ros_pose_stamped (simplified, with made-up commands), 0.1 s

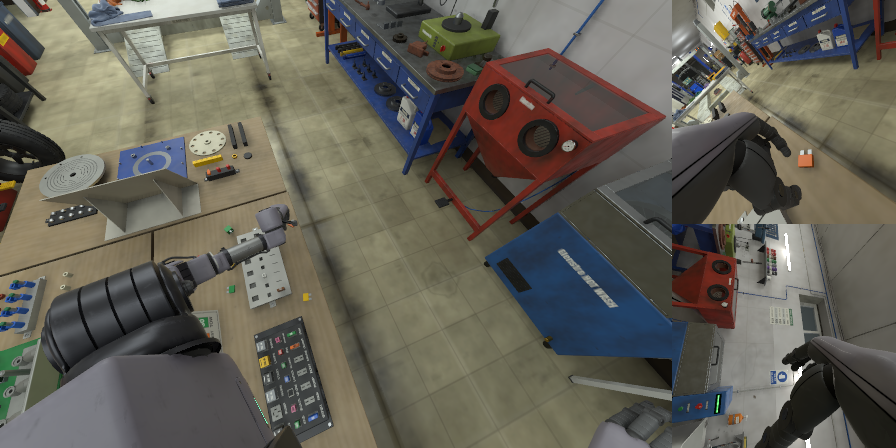R 508 -376 1269, 72 -62 -30, 67 53 52, 96, tips 15 -12 123, 26 105 124, 5 106 125, -16 106 122, -40 102 103. L 332 563 913, -4 -1 -100, -60 -80 3, 24, tips 15 -19 124, 23 -73 126, 5 -44 74, -11 -40 66, -27 -37 59. Base. Camera 201 51 1763, 31 38 -87, 78 -63 0
right_pose: {position: {x: 0.5085, y: -0.3758, z: 1.2693}, orientation: {x: 0.482, y: 0.648, z: -0.040, w: 0.589}}
right_gripper: {position: 0.0960}
right_thumb: {thumb_x: 0.0150, thumb_y: -0.0121, thumb_z: 0.1231}
right_index: {index_x: 0.0259, index_y: 0.1054, index_z: 0.1244}
right_middle: {middle_x: 0.0050, middle_y: 0.1064, middle_z: 0.1253}
right_ring: {ring_x: -0.0161, ring_y: 0.1062, ring_z: 0.1217}
right_little: {little_x: -0.0397, little_y: 0.1020, little_z: 0.1032}
left_pose: {position: {x: 0.3320, y: 0.5626, z: 0.9130}, orientation: {x: 0.948, y: -0.318, z: -0.019, w: 0.012}}
left_gripper: {position: 0.0240}
left_thumb: {thumb_x: 0.0148, thumb_y: -0.0195, thumb_z: 0.1241}
left_index: {index_x: 0.0228, index_y: -0.0733, index_z: 0.1257}
left_middle: {middle_x: 0.0050, middle_y: -0.0435, middle_z: 0.0741}
left_ring: {ring_x: -0.0113, ring_y: -0.0402, ring_z: 0.0658}
left_little: {little_x: -0.0270, little_y: -0.0373, little_z: 0.0593}
base: {forward: 0.0000, left: 0.0000, turn_left: 0.000}

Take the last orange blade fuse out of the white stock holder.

right_pose: {position: {x: 0.5086, y: -0.3758, z: 1.2694}, orientation: {x: 0.482, y: 0.647, z: -0.041, w: 0.589}}
right_thumb: {thumb_x: 0.0150, thumb_y: -0.0120, thumb_z: 0.1231}
right_ring: {ring_x: -0.0161, ring_y: 0.1062, ring_z: 0.1218}
left_pose: {position: {x: 0.3385, y: 0.5676, z: 0.9111}, orientation: {x: 0.918, y: -0.395, z: -0.021, w: 0.014}}
left_gripper: {position: 0.0241}
left_thumb: {thumb_x: 0.0149, thumb_y: -0.0187, thumb_z: 0.1242}
left_index: {index_x: 0.0229, index_y: -0.0732, index_z: 0.1257}
left_middle: {middle_x: 0.0050, middle_y: -0.0437, middle_z: 0.0735}
left_ring: {ring_x: -0.0115, ring_y: -0.0402, ring_z: 0.0659}
left_little: {little_x: -0.0273, little_y: -0.0376, little_z: 0.0589}
base: {forward: 0.0001, left: 0.0000, turn_left: 0.000}
